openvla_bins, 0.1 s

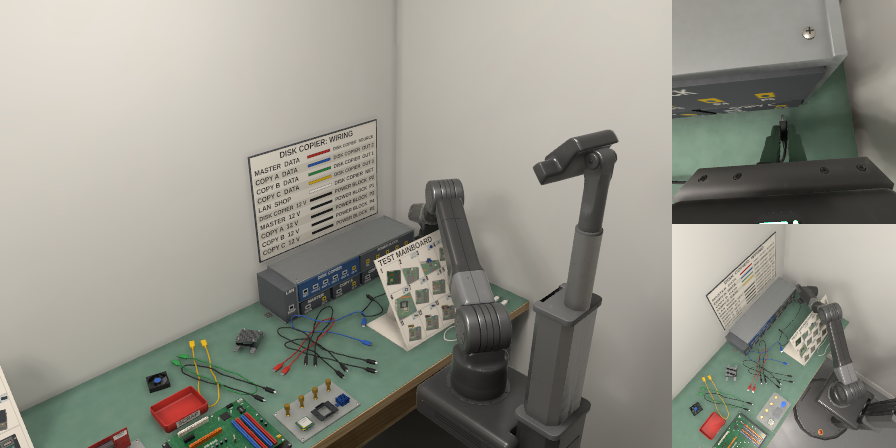R 306 131 2295, -24 68 69, 77 -31 56, 10. Base. Camera 1189, -4 -90 -44

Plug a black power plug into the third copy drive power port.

125 128 130 126 127 127 0 128 128 128
